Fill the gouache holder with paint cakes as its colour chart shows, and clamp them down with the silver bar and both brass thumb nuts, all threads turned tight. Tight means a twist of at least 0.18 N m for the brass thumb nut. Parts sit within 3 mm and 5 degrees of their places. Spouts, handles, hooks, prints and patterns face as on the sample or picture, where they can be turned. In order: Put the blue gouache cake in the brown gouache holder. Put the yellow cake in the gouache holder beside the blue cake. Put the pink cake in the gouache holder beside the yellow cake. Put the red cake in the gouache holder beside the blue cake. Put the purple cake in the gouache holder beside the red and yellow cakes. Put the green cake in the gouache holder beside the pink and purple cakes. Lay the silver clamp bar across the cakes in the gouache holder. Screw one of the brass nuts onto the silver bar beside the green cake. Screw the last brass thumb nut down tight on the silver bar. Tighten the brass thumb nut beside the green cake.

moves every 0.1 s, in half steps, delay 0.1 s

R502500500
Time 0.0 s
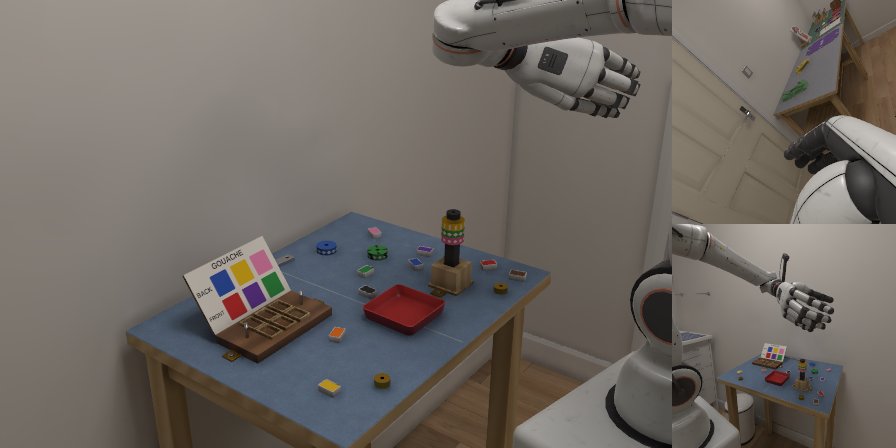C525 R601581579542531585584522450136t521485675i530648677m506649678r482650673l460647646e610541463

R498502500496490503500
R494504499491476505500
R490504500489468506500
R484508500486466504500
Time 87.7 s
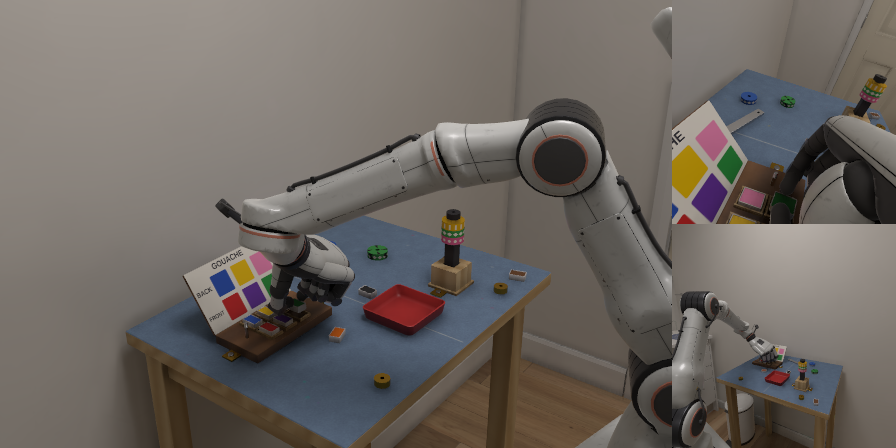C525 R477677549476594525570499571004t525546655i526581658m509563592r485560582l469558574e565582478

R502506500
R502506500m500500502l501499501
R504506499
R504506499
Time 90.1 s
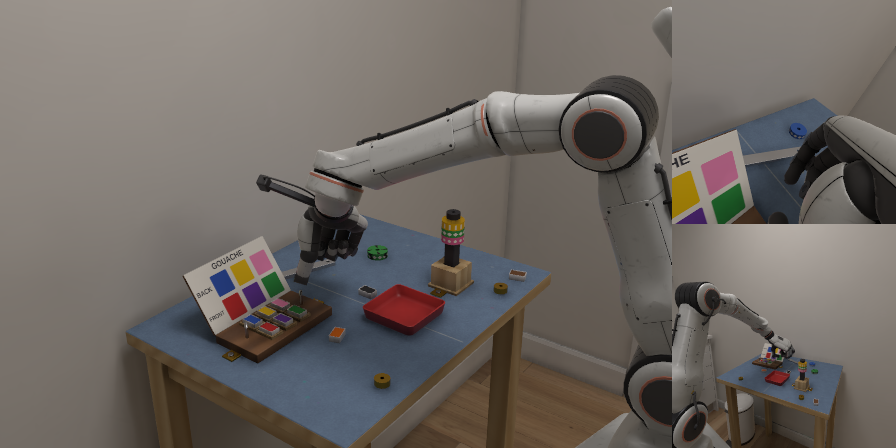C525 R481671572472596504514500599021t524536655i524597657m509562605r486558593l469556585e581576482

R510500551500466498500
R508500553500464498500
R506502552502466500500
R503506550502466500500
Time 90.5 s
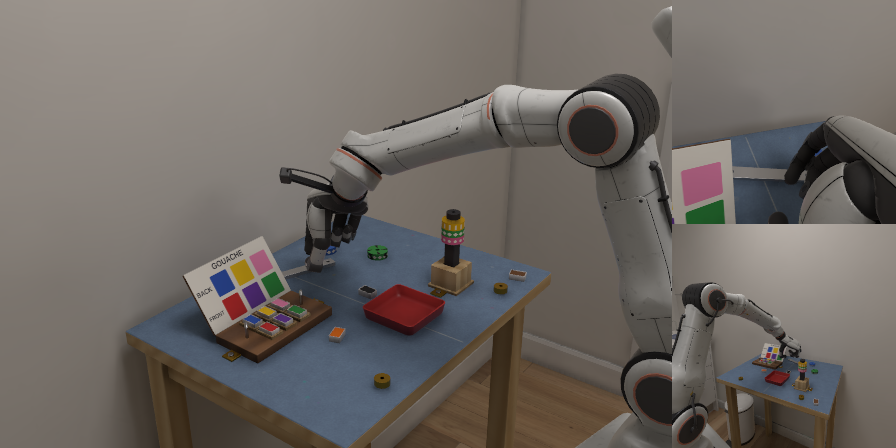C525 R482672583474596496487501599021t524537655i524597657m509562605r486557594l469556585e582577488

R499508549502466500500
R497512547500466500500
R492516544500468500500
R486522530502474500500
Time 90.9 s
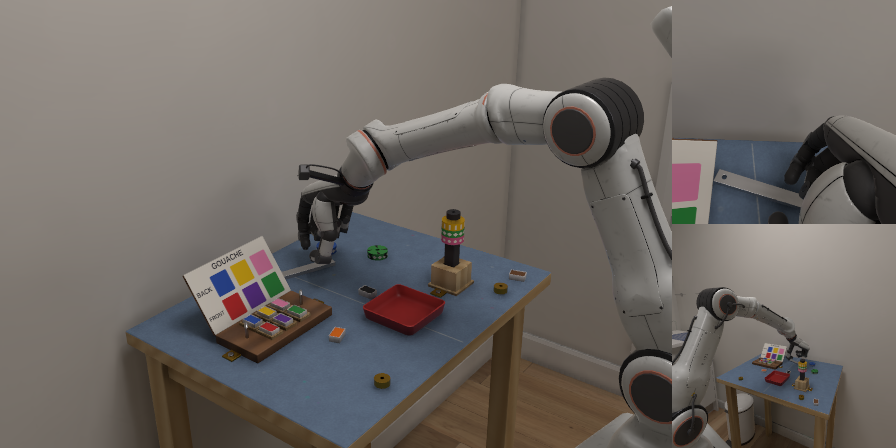C525 R482674592477597490465501594021t524537655i524597657m509562605r486557594l469556585e580580494

R484524517502480502500
R489514508
R498504502500498502500
hold
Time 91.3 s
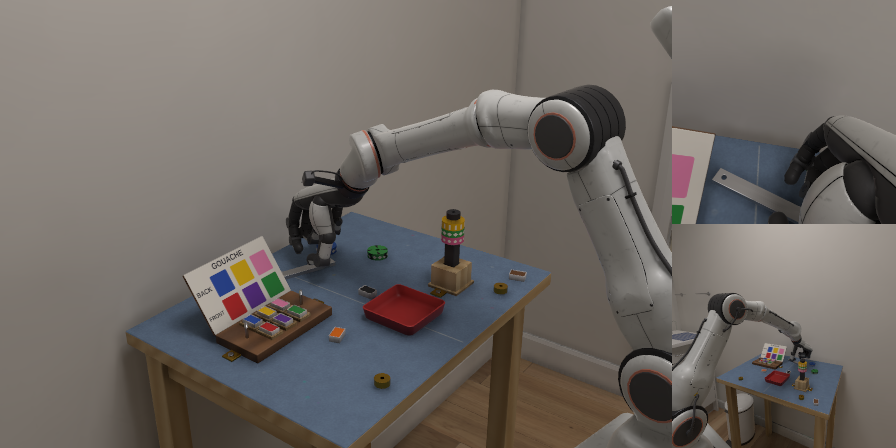C525 R479678596479597489453500589021t524537655i524597657m509562605r486557594l469556585e577583501

hold
R488512500t500503500i500497500
R474524500500498500500t500505500i500495500
R475528498i500495500
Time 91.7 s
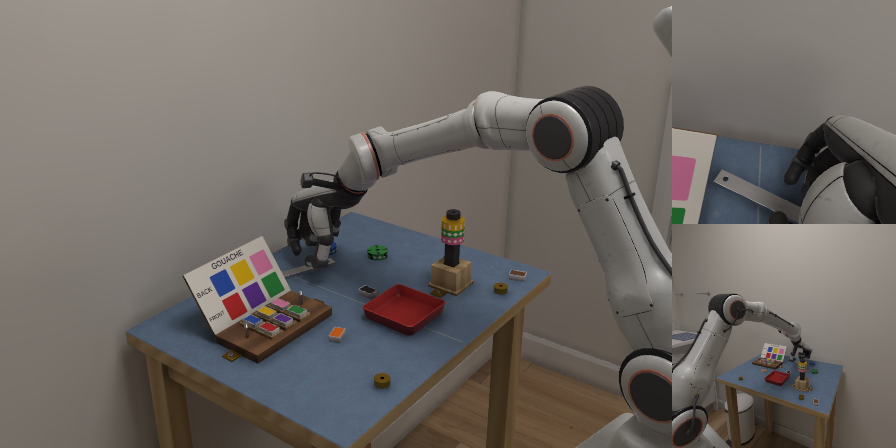C525 R476681596479597488453500588018t524539655i524595657m509562605r486557594l469556585e575585502

R485522496i501495500
R493516495t500502500i501495500
R497510496i501495500
R500504498t500502500i500495500
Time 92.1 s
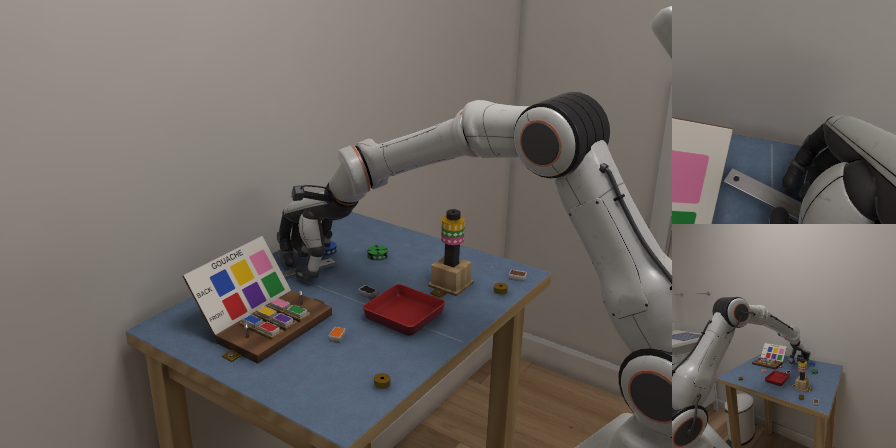C525 R474685595479597488453500588011t524542655i525589657m509562605r486557594l469556585e573587503

Rt500503500i500495500
Rt500504500i500494500
Rt500504500i501494500
R500498502t500504500i501494500
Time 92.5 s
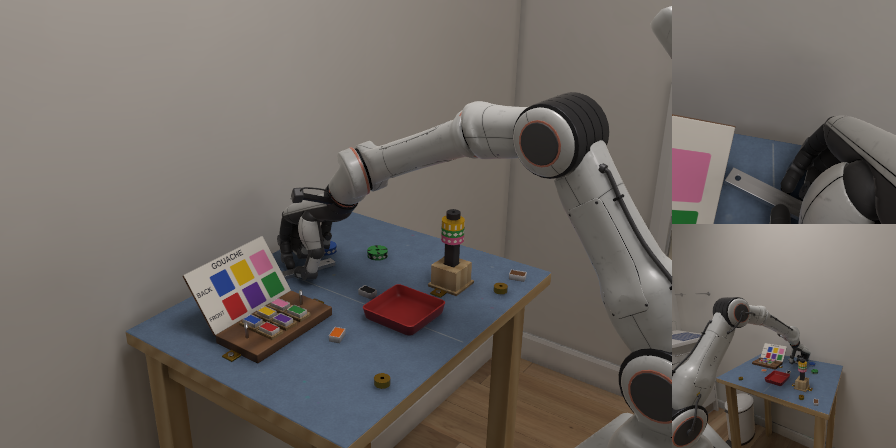C525 R474685595479597488453500588005t525546655i525583657m509562605r486557594l469556585e573587503

R500496502t500499499i500499499
R502490500t500503498i500497497m500500499r500500499l501500498
R504482499i500497497m500500496r500500496l501500496
R502470500t500505498i501495498r500500496
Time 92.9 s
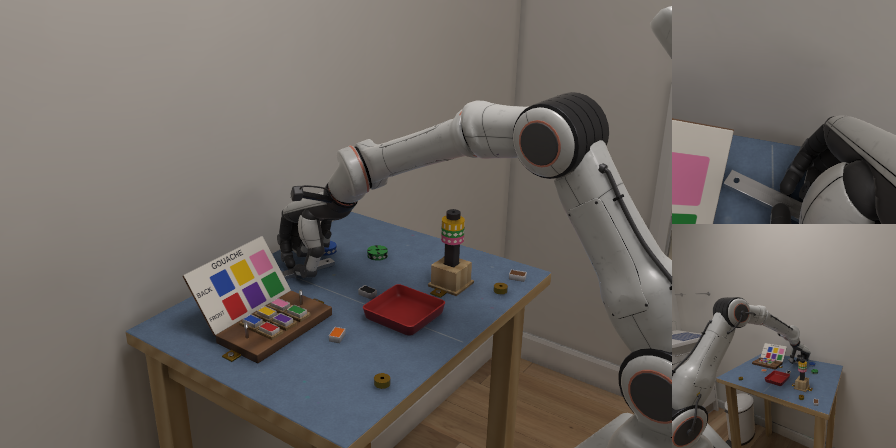C525 R474684595479597488453500588004t524546655i526581656m509562603r486557592l470556583e573586503

R502462500m500500495r500500496l500500496
R502472500t501506498i501494498m500500495r500500496l501501496
R502488500t501505498i501495498r500500496
Rt501506497i501494497m500500496r500501496l501501497
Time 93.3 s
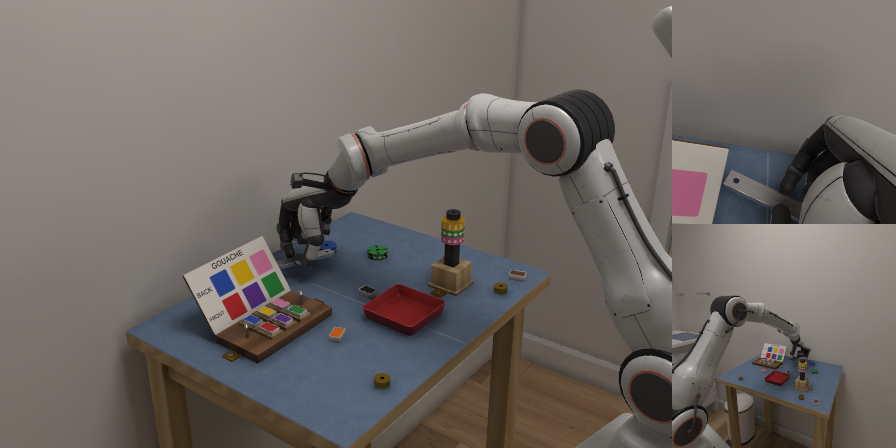C525 R474679595479597489453500588004t524546655i526581657m509562597r486557587l470557578e574585502

Rt501507497i501493497m500500496r500501496l500501497
R504496499t501509496i501492496m500500496r500501496l500501497
R522486499i501491496m500500496r499501497l500501497
R542474496500498500500t501511496i502490495m500501497r499501497
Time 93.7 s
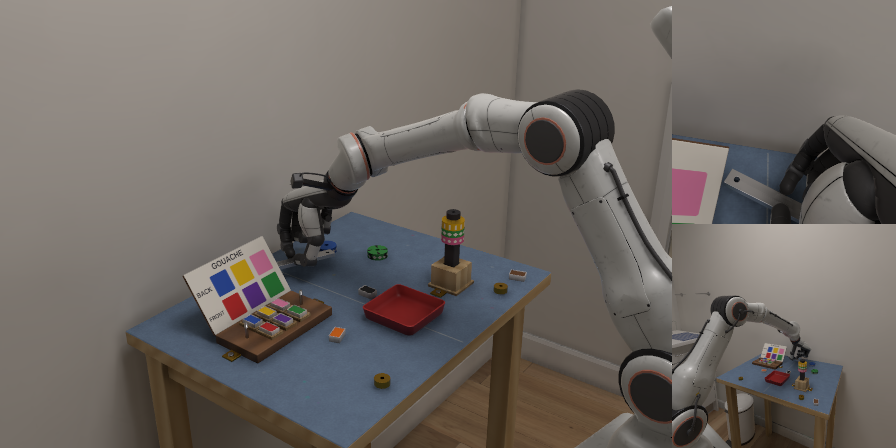C525 R475678595479597488453500588004t524546655i526581657m509562592r486558582l470558574e575585502

R558462485500496502500m500501497r499502498l500501498
R566458468500494500500m500502498
R556460441500490500500
R536468414498486498500r500502499
